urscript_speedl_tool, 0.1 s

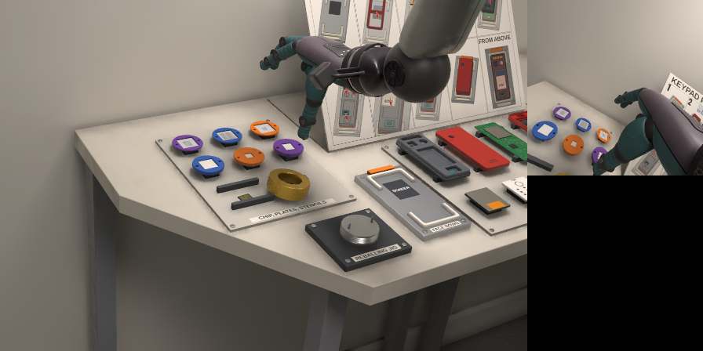R 76 487 1002, -35 86 36, -43 -49 76, 96, tips 15 -12 123, 23 106 124, 6 106 125, -10 40 66, -22 39 60. Base. Camera 608, 5 53 85, 100 -9 0

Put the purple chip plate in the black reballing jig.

speedl(in_tool([-0.068, -0.010, 0.014, 0.13, -0.12, -0.12]), a=5)
rq_move(0)
set_thumb([0.000, 0.000, 0.000])
set_index([0.000, 0.000, 0.000])
set_middle([0.000, 0.000, 0.000])
set_ring([0.000, 0.000, 0.000])
set_little([0.000, 0.000, 0.000])
set_base([0.000, 0.000, 0.00])
